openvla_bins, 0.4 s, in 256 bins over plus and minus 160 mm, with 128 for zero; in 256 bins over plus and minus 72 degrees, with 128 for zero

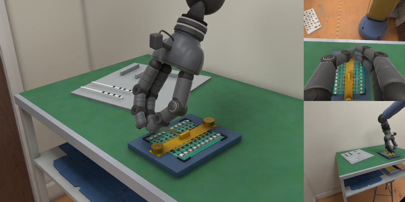R -1 39 706, -39 92 6, -63 -31 72, 0, tips 0 -11 177, 15 10 178, -15 11 178. Camera 1189, -5 -91 -41

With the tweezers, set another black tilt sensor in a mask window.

122 133 124 135 131 120 0 128 127 128 128 129 128 128 128 128
